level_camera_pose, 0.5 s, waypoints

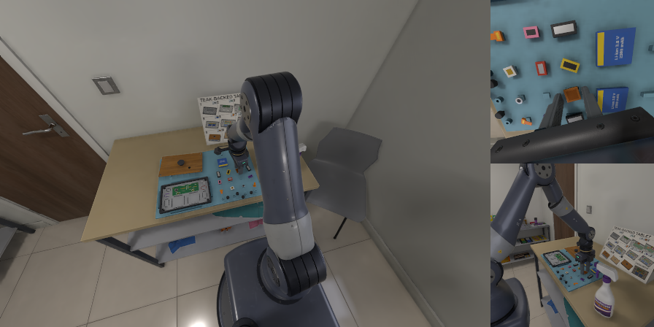R -31 648 497, 0 100 0, -43 0 90, 34. Base. Camera 676, 0 77 63, 100 0 0
R492662374500600500457500590034 B500500500

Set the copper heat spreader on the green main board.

R492662374500600500457500590013
